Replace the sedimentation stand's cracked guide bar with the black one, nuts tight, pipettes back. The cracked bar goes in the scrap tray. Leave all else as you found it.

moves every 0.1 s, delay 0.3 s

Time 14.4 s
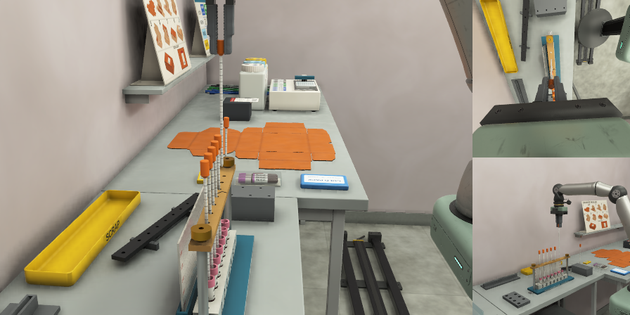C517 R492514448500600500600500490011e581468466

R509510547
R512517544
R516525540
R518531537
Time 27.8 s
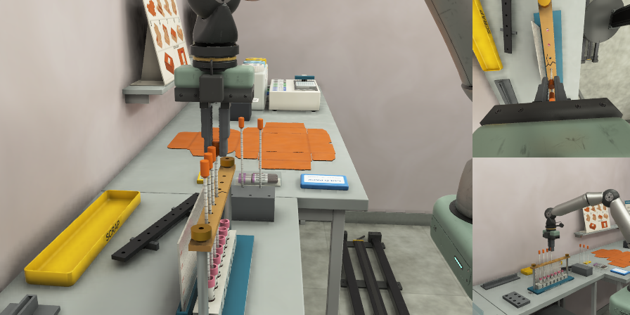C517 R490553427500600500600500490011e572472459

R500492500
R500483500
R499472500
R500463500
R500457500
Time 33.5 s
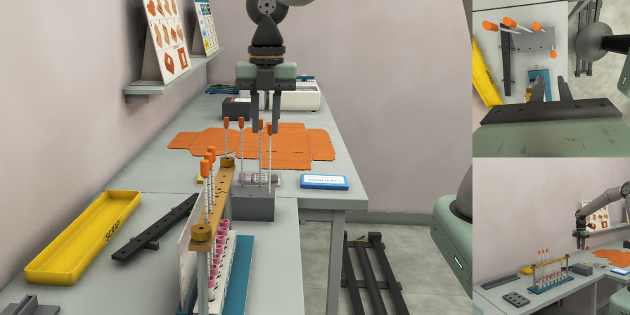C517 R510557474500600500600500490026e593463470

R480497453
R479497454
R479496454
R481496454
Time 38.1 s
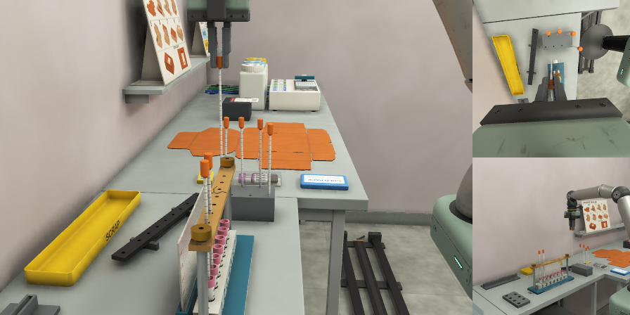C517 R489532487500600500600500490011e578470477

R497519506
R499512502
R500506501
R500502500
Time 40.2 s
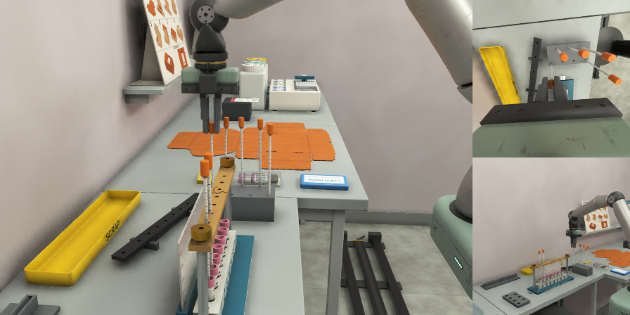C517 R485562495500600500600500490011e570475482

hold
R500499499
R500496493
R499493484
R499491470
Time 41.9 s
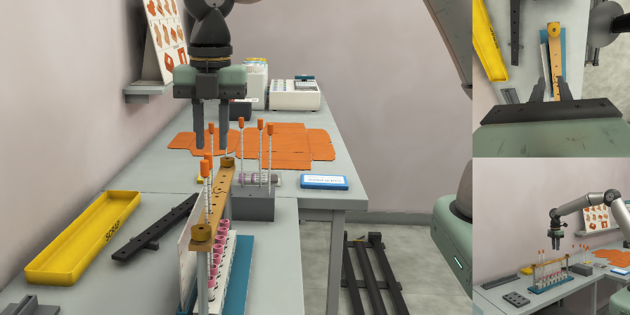C517 R488554435500600500599500490026e572472461

R499499463
R498500475
R499500485
R500500493
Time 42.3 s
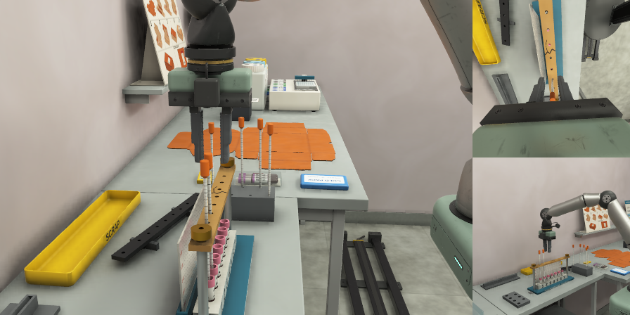C517 R489553416500600500599500490026e569475454

hold
hold
hold
hold
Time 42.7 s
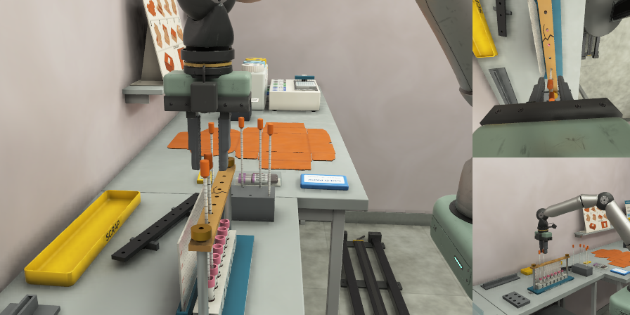C517 R489553411500600500600500490026e567476452

R499500500500500500484
hold
hold
R500500500500500500497
hold
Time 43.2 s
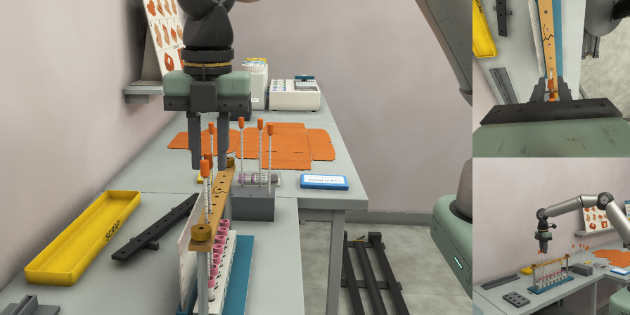C517 R489553411500600500600500490011e567476452

hold
hold
R500495500
R500488500
R500476500
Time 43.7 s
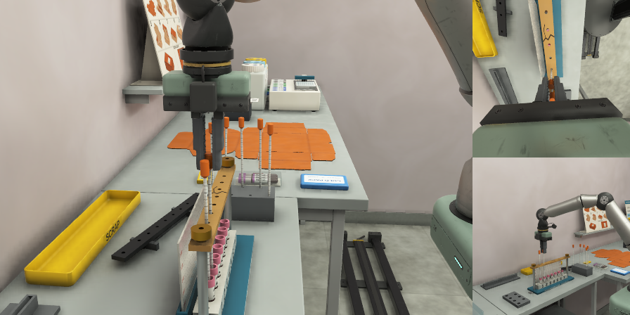C517 R489553411500600500600500490011e567476452

R501467500
R501460500
R500456500
R500455500
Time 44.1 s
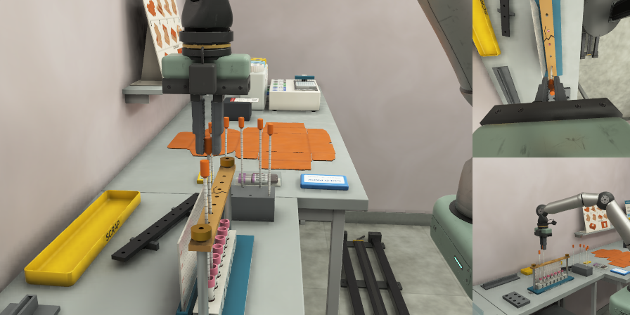C517 R489544411500600500600500490011e569475452

R500456501
R501460507
R501465516
R502477530
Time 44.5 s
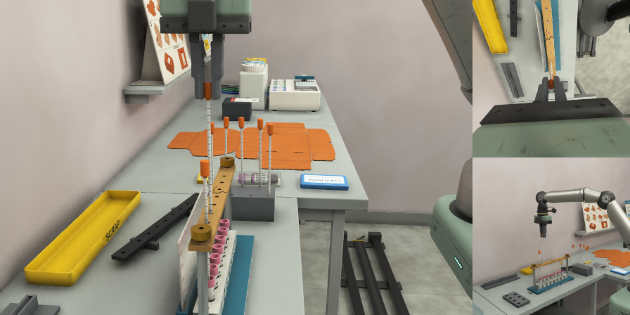C517 R489524412500600500599500490011e569475451

R504491543
R505498550
R505500552
R505501552
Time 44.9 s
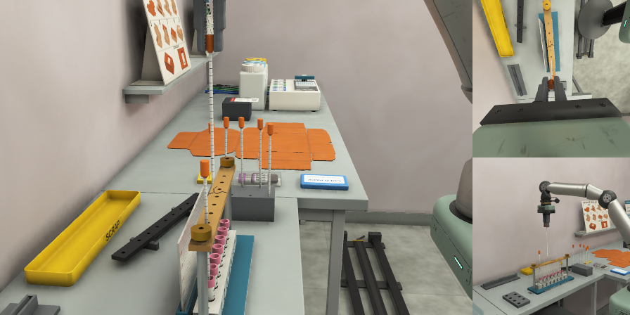C517 R490514424500600500600500490011e573472456

R505500553
R505500553
R505501552
R506503551
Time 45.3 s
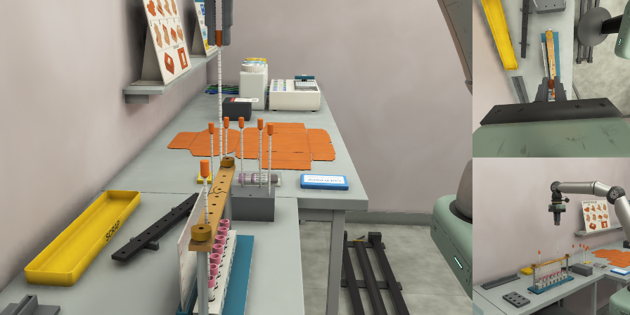C517 R492514447500600500600500490011e580468464

R507506549
R509516543
R511527536
R514536531
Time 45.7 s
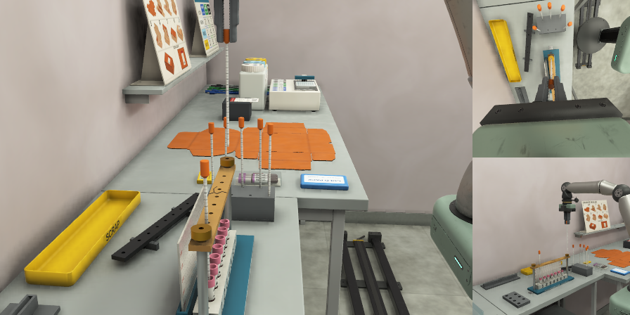C517 R495515470500600500600500490011e585466470

R515540528
R515541526
R513539524
R510533517
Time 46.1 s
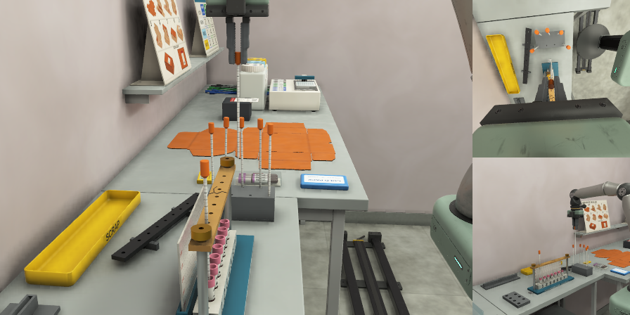C517 R501530484500600500600500490011e590464473

R507527510
R503518505
R501510502
R500504500
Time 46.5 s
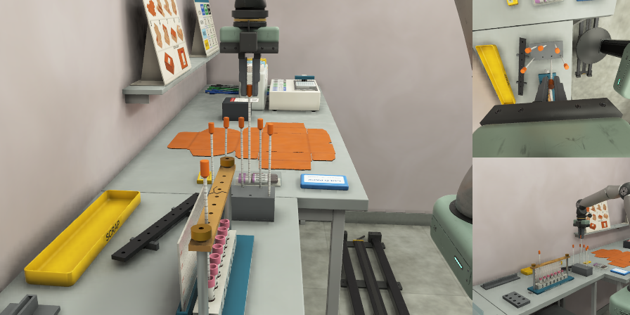C517 R505545492500600500600500490011e591464475

hold
hold
R499500501
R499502502
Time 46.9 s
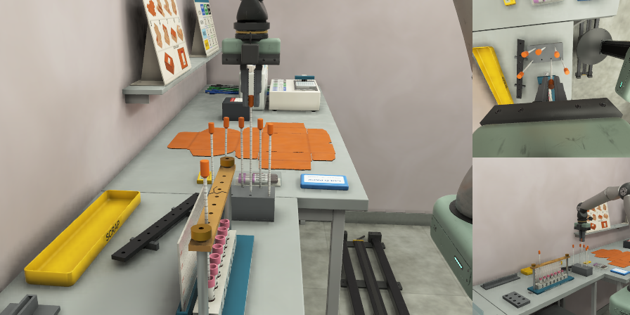C517 R505548492500600500600500490011e591464475

R500507502
R500514500
R500523500
R500529500
R500526500
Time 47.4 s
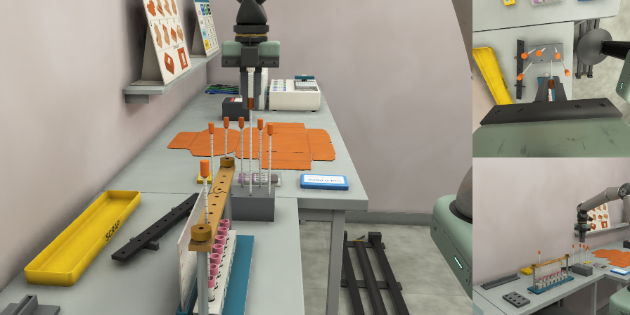C517 R505551493500600500600500490011e590465475

R500517500
R500508500
hold
hold
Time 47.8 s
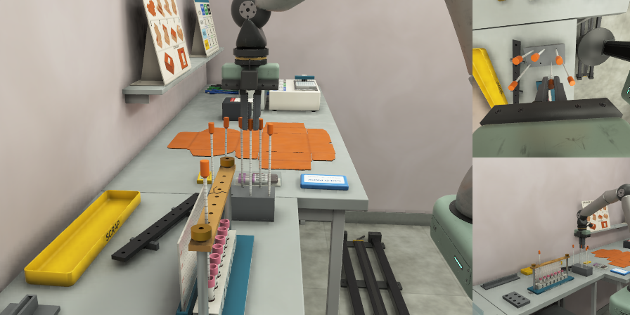C517 R505561493500600500600500490011e586466477

R500499500500500500515
hold
hold
hold
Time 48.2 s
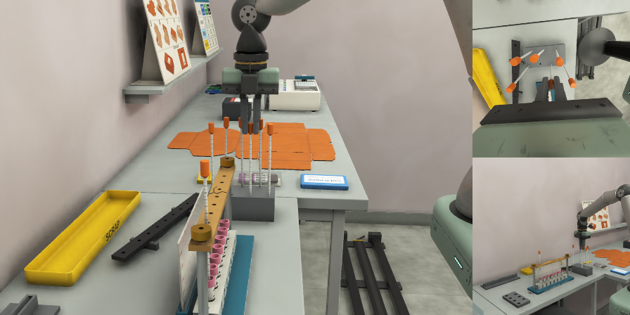C517 R505562493500600500600500490025e586466477

R500500498
R499497493
R498494486
R496491473
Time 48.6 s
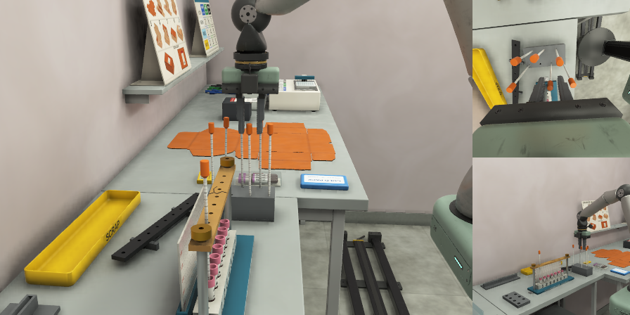C517 R505562493500600500599500490026e586466477

R494490461
R491492454
R489495451
R489497449
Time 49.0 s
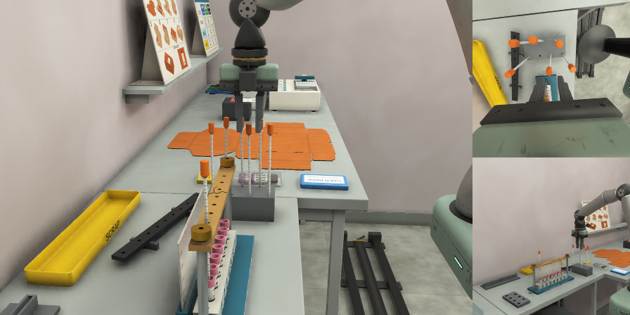C517 R503558481500600500599500490026e587466473

R489497449
R489497449
R489497449
R489497449
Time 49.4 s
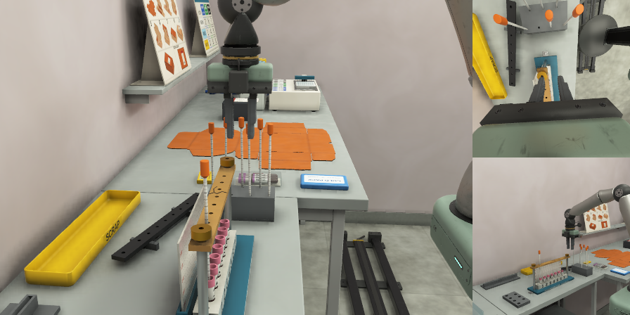C517 R499556459500600500600500490026e583467468

R489497450
R489497450
R489497449
R490497451
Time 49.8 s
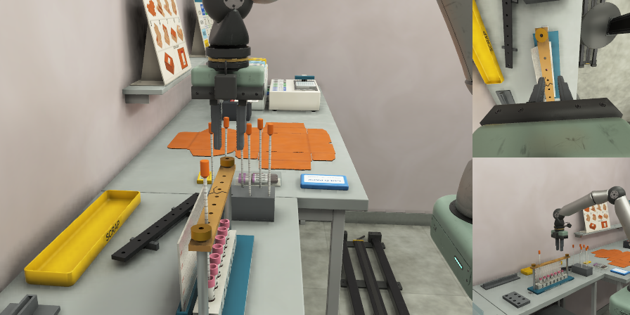C517 R494555437500600500599500490026e577470462

R491498454
R493499459
R495499465
R497499476
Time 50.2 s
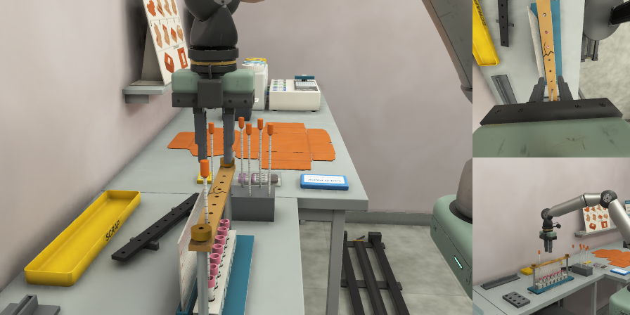C517 R489553415500600500599500490026e569475454

R499500486
R500500494
R500500498
hold
